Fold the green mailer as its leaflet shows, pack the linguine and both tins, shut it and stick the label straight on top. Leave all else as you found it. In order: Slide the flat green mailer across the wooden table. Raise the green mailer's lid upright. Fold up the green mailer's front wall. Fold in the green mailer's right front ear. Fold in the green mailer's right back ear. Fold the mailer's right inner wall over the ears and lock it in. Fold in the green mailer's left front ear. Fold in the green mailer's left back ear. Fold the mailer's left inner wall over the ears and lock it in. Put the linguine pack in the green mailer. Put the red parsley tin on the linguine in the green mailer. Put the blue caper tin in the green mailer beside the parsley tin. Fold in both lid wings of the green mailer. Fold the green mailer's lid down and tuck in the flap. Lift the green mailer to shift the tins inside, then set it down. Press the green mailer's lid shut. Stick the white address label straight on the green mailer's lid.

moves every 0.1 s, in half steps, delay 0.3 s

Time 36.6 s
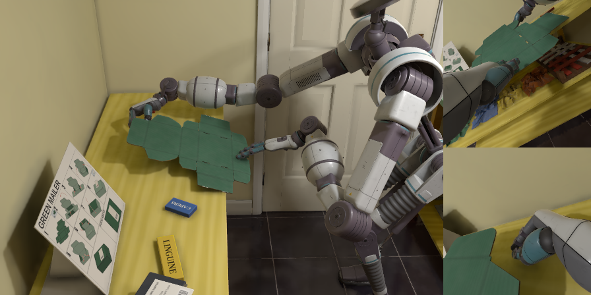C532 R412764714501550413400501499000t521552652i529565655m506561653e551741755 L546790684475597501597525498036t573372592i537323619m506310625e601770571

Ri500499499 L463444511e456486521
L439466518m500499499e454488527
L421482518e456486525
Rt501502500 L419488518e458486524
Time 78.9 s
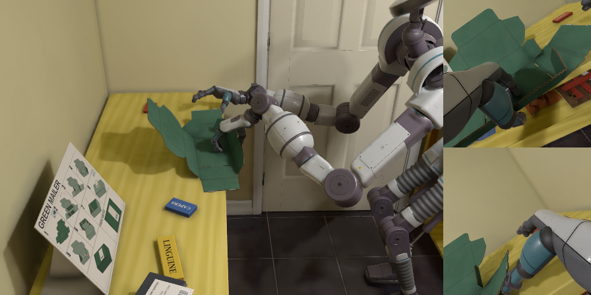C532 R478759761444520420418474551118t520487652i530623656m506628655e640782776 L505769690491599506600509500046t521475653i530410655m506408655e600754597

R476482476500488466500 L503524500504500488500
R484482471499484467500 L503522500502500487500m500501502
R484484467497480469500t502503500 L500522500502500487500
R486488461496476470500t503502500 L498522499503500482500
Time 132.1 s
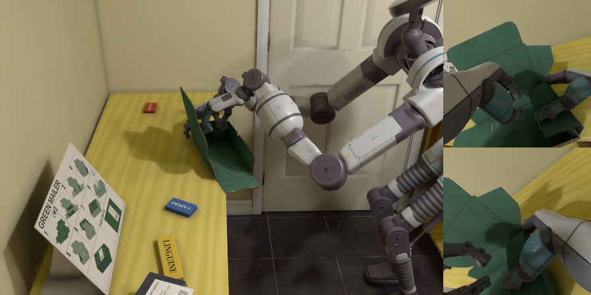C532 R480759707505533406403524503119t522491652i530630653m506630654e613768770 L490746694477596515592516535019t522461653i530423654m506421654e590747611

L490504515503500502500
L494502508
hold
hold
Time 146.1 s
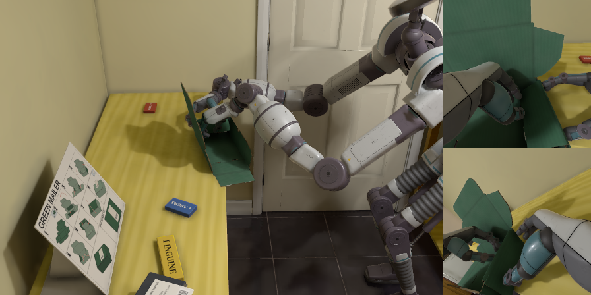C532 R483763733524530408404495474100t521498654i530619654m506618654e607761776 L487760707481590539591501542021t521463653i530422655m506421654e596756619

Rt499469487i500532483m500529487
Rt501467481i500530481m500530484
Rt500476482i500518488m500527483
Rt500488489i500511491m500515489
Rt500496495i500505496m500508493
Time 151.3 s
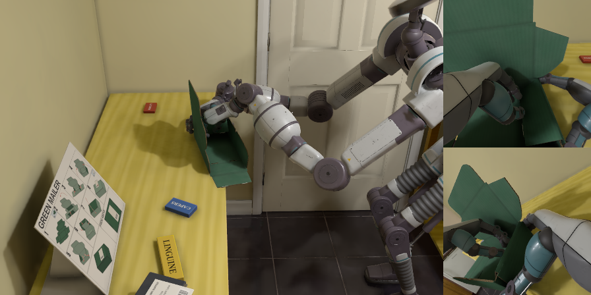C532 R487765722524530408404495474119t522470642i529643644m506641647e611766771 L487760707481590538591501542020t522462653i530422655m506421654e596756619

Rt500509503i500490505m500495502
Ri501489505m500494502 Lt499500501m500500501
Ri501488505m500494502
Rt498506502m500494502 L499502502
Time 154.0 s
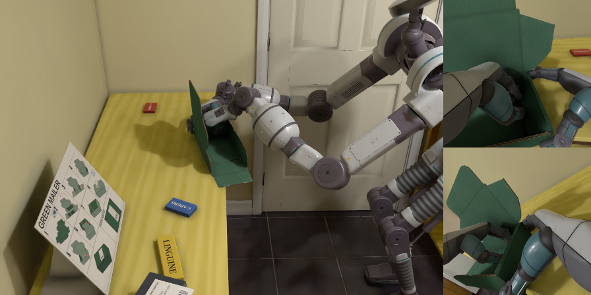C532 R487764722524530408404496474119t521476645i530642647m506637650e611766772 L487766713485591540594500535021t521463653i530422655m506421655e596757622

L500504507500500500500
L500506514
L499506522500500500500m501500500
L497504522
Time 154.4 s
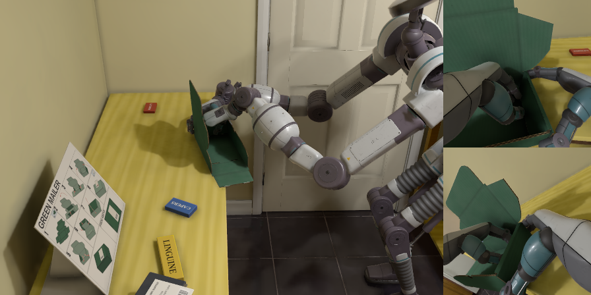C532 R487764722524530408404496474119t521476645i530642647m506637650e611766772 L487766714484591539593500536021t521462653i530422654m506421655e596757623

L497502522501500498500
R501500496 L497502522
L497502518500500500500
R503500492t501504502 Lm499501500
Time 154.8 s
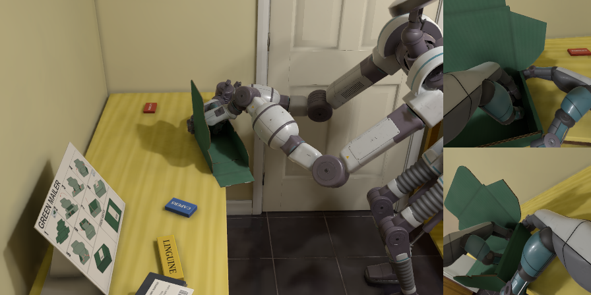C532 R487764722524530408404496473119t520476645i530641647m506637650e611766772 L487767718485591540593500536021t521462653i530421655m507421655e596757626

R504500488 Li501501500
hold
Li502501500
hold
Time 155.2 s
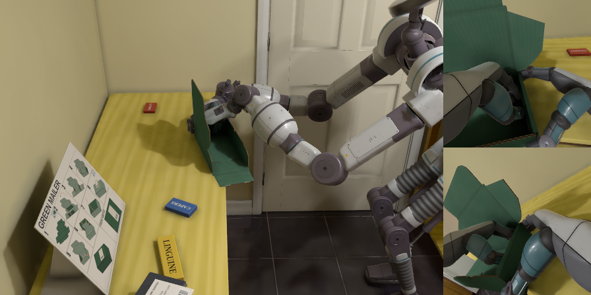C532 R487764723524530408404495474119t519475645i530641647m506637650e611766772 L486767719484591539593500537020t521462653i529422654m506422655e595757628

Li502500501
R503502485500500500500 L501502506500504500500
R507502480500502500500 L504502501500508500500
R511500474501506498500 L506502495503512500500i502500500e500498476
R513500468501510498500 L507502490503516500500
R514502463500512500500 L509502487501518498500i502500500
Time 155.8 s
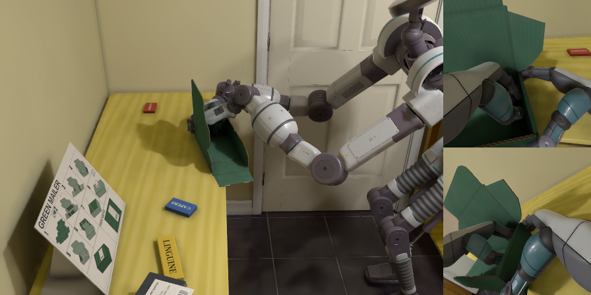C532 R487764722522530407403495475119t519474645i530641647m505636650e612767772 L486767719484591539593501536020t521462653i529423655m506422654e595757627

R516502460500512500500 L510504485501520498500i502499500
R516502460500512500500t502506502i500489504m500494502 L511502488503520500500
R515502462500512500500 L510502490502518501500
R513502465500510500500 L510504492502516501500
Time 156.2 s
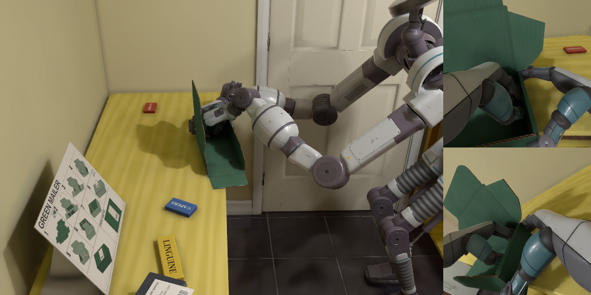C532 R489764718514531406401496484119t519474645i530641647m505636650e620773770 L488767714489591540596500527020t521462653i530422655m506422654e596756620

R510502468498508499500 L510502497503514500500
R508502474498504499500 L506504502501510498500
L504508508501508498500i501501501
R502500484 L504510512
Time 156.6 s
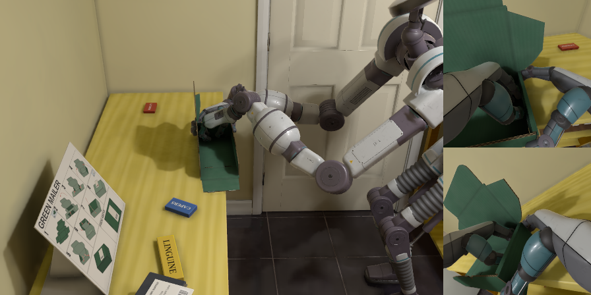C532 R491764713503531405400496495119t520475645i529641647m505637650e626778768 L490767710492591541599501517020t521462653i530421654m506422654e597757614

L504514512
Li501500500
Ri501491504 L504512512
hold
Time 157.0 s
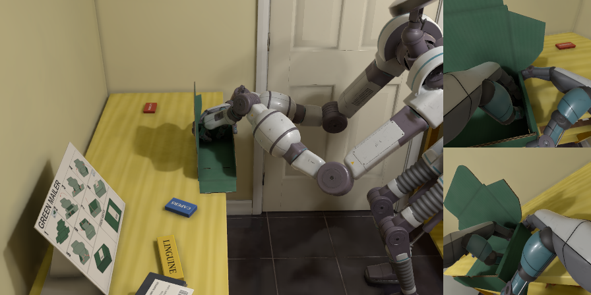C532 R491764712501530405400495497119t519475645i529641647m505637650e627779767 L490767709493591541599501515020t521462653i530422655m506422654e597757613

Lm500499501
Ri501489504
R501500488t500503502i500495502m500497501
R501500491t500499500i500500501m500500501 L503510510m500498501
R501500496500498500500i500501500m500501500 L504510505
R498500499t500500499i500500499m500501499 L503510502
R499500502t502499499i500499499 L502510501
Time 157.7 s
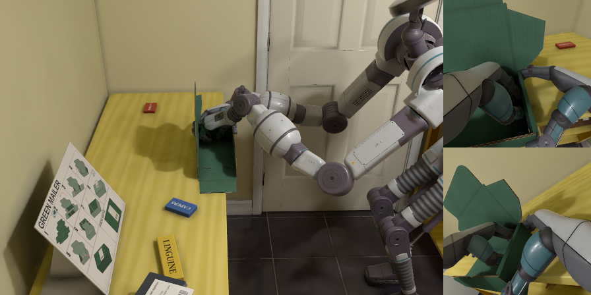C532 R492764712502530405400495497119t518474645i529642646m505637650e627779767 L490768709493591541599501515019t521462653i530422655m506423654e598757613

R499500504t502498499i500500499m500501498 Lm500498501
R497494532t498495497i501505496m500506495 Lm500498502
R494482574t499490494i501509493m501511491 Lm499497502
R495480577t501494496i501507495m501512491 Li500500499
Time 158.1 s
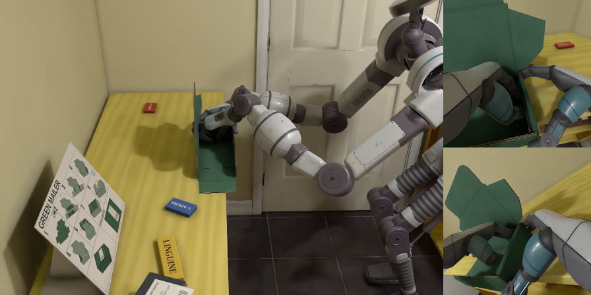C532 R492764713502530405400495496119t519472643i528644645m505639649e627779768 L490768709493591542599501514020t521462653i530422655m506422654e598757613

R498490540i501503498m501507495
hold
Rt501501501 Lm499496502
Ri500499500m500500501
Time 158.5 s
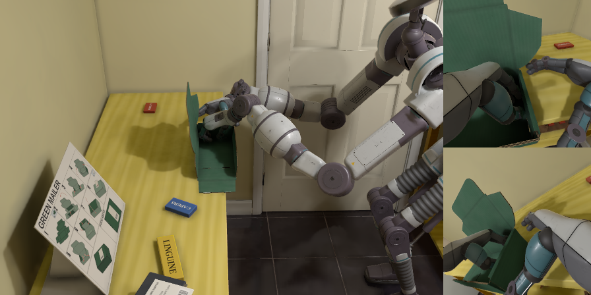C532 R491761725502530405400495496119t519464639i529652639m506650640e626776774 L490768710494591542599501514020t521462653i530422654m506423654e598757613

hold
Rt501500500
R497504500
Li500501501m499495503
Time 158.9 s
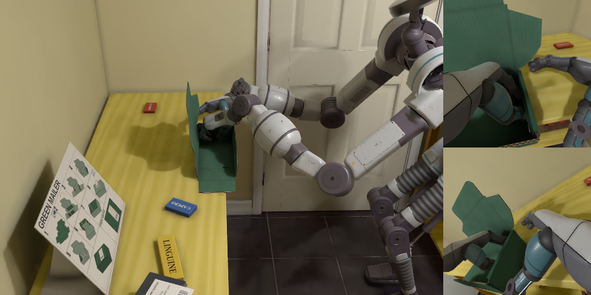C532 R491761725502530405400495496119t521465640i530650640m506651640e626776774 L490768710494591542599501513020t521462653i530421654m506423654e598757613

hold
hold
hold
Lm500495502
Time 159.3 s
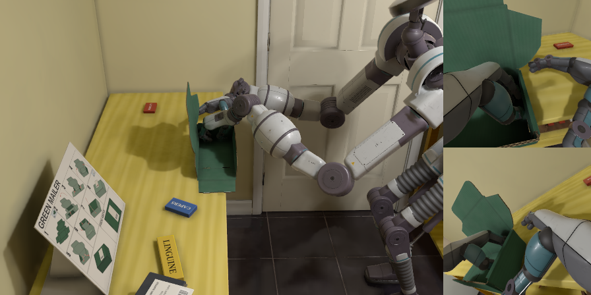C532 R491761725502530405400495496119t522465640i530650639m506651641e626776774 L490767710494591542599501513020t521462653i530422655m506422654e598757613

Rt500502502i500497503m500498501
Rt501508506i500489509m500493505 Li499501499
Rt500515510i500485512m500486510
Rt497518510i500483511m500482512
Rt500514507i500486507m500485509
Rt500508503i500493503
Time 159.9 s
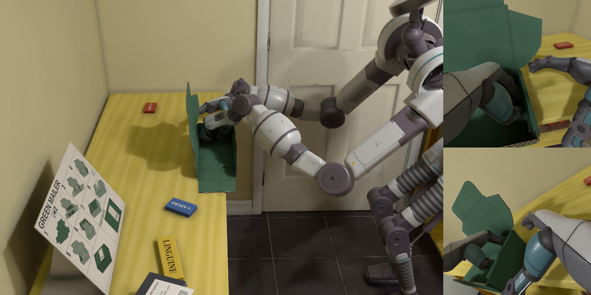C532 R491761725502530405400495496119t522469643i530645645m506647644e626776774 L490768710494591542599501513020t521462653i530422655m506422654e598757613

hold
Li501500500m499494502
R500500500t500503501i500498501m500498500
R503494500t500506501i500495501m500494500
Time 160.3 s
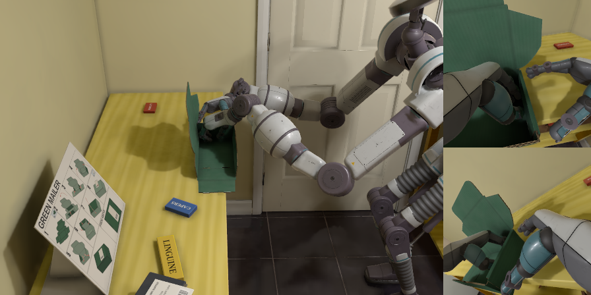C532 R491761725502530405400495496119t521486652i530630654m506630654e626776774 L490768710494591542599501514020t521462653i529422654m506422654e598757613

R506490502501500498500t500509501i500491501m500491500 Lm499494503
R508486503501500496500t500511500i500490500m500489500
R508484503t500510500i500490500m500489500
R509480501500498497500t500511500i500490500m500489500
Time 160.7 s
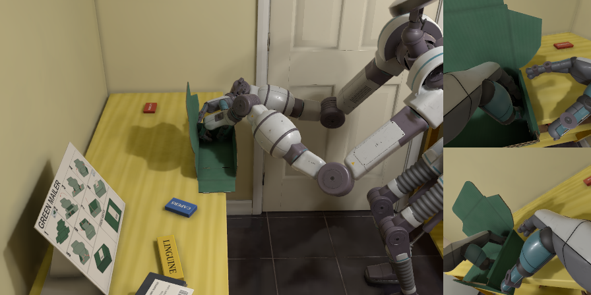C532 R492760725502530405400495496115t521490653i530626655m506626654e627776774 L490768710494591542599501513020t521462653i530422654m506422654e598757613

R512478501501498496500t500511500i500490500m500489500
R513474502501498496500t500511500i500489500m500489500
R515472503501498496500t500511500i500489500m500489500
R515472503499498494500t500511500i500489500m500489500 Li500501501
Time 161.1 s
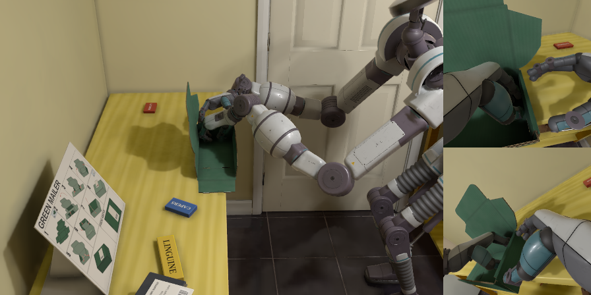C532 R494756725504531405400498496085t521505653i530611655m506611654e627776777 L490768710494591542599501513020t521462653i530422654m506422654e598757613

R514470500499498494500t500511500i500489500m500489500
R512472496501498496500t500503500i500498500m500499500
R512476489501496496500t501512499i500492499m500496499 Lm500494503
R508486481t500499500i500498500m500498500 Li500500499
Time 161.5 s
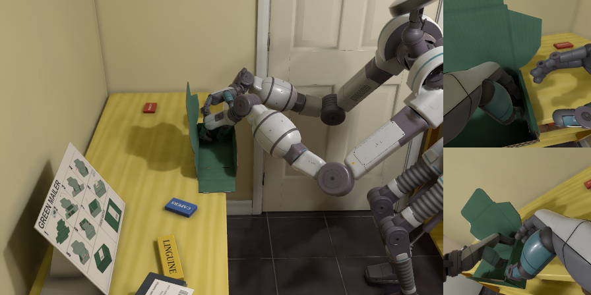C532 R498750726506531405400502495062t521517653i530599655m506599654e628775780 L490767710494591542599501513020t521462653i530422655m506422654e598757613

R503494475t500502500
R500500476t500506500i500495500m500497500
R498504479t501517497i500489498m500495499
R498504482t500501500i500499500m500499500
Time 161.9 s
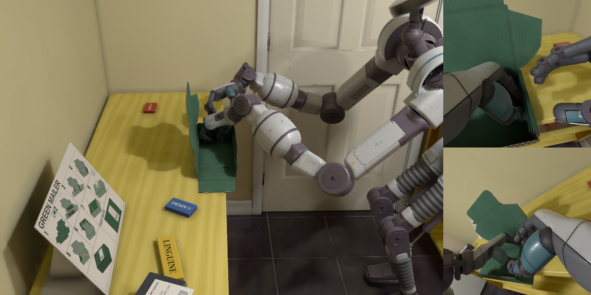C532 R500746723508531405400504493049t522524653i530593654m506594654e627774780 L490767710494591542599501514020t521462653i530422655m506422655e598757613

R498502482t499493501i500505501m500501501
R499502484i500508501 Lm499494503
R499504487
R499512494
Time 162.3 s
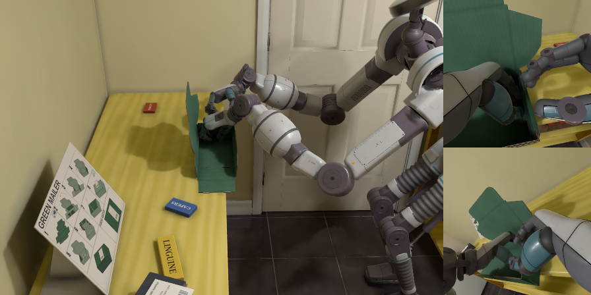C532 R500746718508531405400504493038t522531652i530587654m506591654e627775778 L490767710494591542599501514020t521462653i530422655m506422654e598757613

R498518499 Li501500500
R497522500
R497522500
R497520500
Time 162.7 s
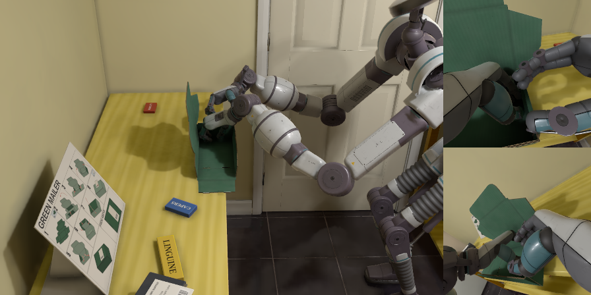C532 R500748716508531405400504493050t521523654i530593654m506593655e628776777 L490767710494591542599501514020t521462653i530422655m506422655e598757613

R497520500m499501500
R497522500 Lm499494502
R497526500
R497530500 Li499500500
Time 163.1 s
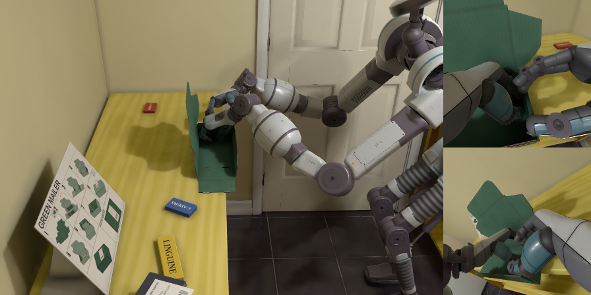C532 R500750716508531405400503493050t521523654i530593654m508592655e628776776 L490767710494591542599501513020t521462653i530422655m506421655e598757613

R497532500m497502500
R497530500m495502500 Lm499496502
Lm499496501
Rm494502501 Lm500497501
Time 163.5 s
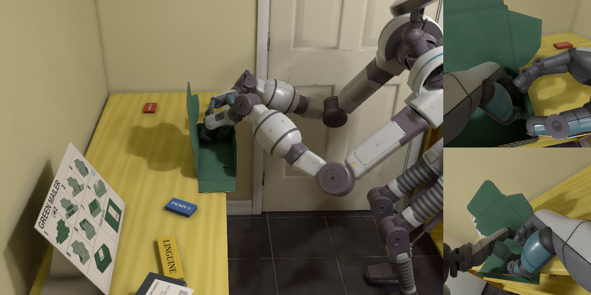C532 R500751716507530405400501493050t521522654i530593654m509592654e629777776 L491767710494591542599501513021t521462653i530422655m506420655e598757613

Rm494502501
hold
Lm500498501
Rm494502502
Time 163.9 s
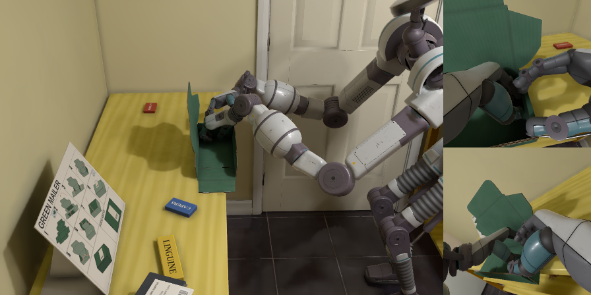C532 R501751716507530405400500493050t521522654i530593654m508593654e629777776 L491767710494591542599501513021t521462653i530422655m506420655e598757613

R496522502
R498496503m493502502 Lm499499501
R493472510507500493500
R480460535520500497500
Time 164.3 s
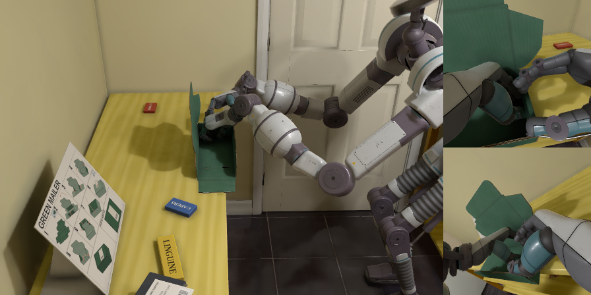C532 R501751716507530405400500493050t521522654i530593654m507593654e629777776 L491767710494591542599501513021t521462653i530422655m506420655e598757613

R466460562532498500500m500500499
R463472574538496505500m504499499
R461482573540496506500 Li501500500m500497502
R456486569540496506500m503499499
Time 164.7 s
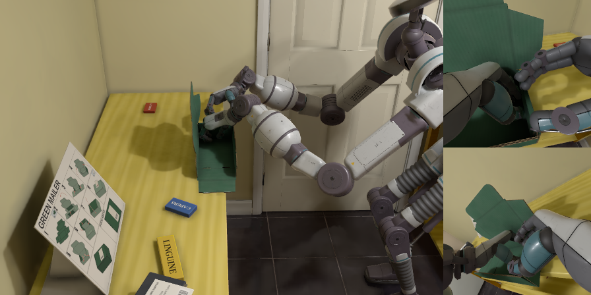C532 R497744723508542410400502492051t521522654i530593654m501595656e623770784 L490768710494591542599501513020t521462653i529422654m506422654e598757613

R447484561535496505500
R427484531524498504500m501500500
R415482496513500502500 Lm499497502
R438490459
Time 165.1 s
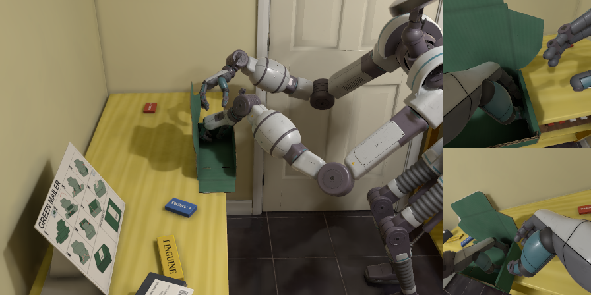C532 R488742738509565425401500489051t521522654i530593654m505593654e612755793 L490768710494591542599501513020t521462653i530422655m506422654e598757613

R477496442502502501500
R520504458497510500500 Lm499496503
R547502482493516500500 Li500499500m499495503
R559504493489526502500
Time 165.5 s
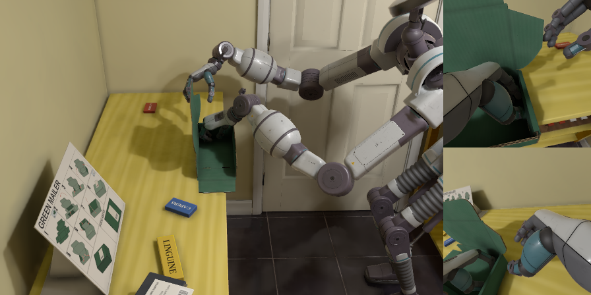C532 R476739735509570429401501489051t521522654i530593654m506594655e601748788 L490768710494591542599501513019t521462653i530423654m506423654e598757613

R558506487486530500500
R553508476484532501500
R547508467484532501500 Lm500495502
R545510461484532501500i501498500 Li499500501
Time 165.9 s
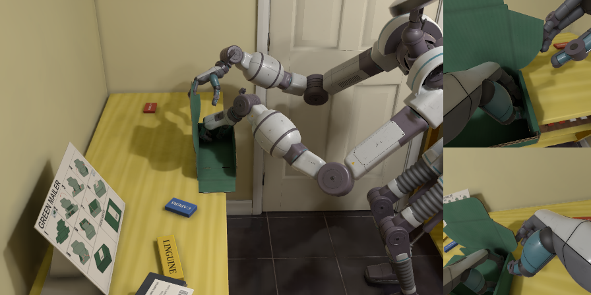C532 R485739730497566425400499503051t521522654i530594654m506594655e615760790 L490767710494591542599501513020t521462653i530422654m505422655e598757613

R534508465486526502500
R502502497497504500500
R473498532508482499500i500497500
R459496559512470496500i500497500 Li501500499
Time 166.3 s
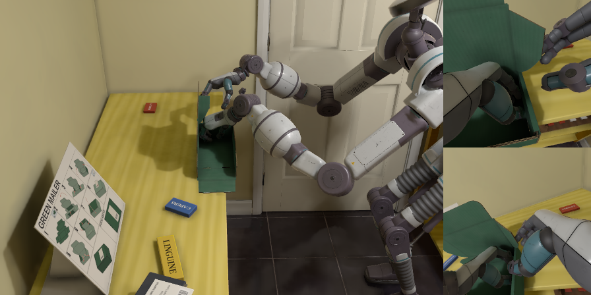C532 R494740724478557421404500527052t521522654i530595655m506594655e628773784 L490767710494591542599501513020t521462653i530422655m506422655e598757613

R456498569512468496500
R456496579511472498500i500499500
R460496574510476500500i500501500 Lm499494502
R475498546507486500500
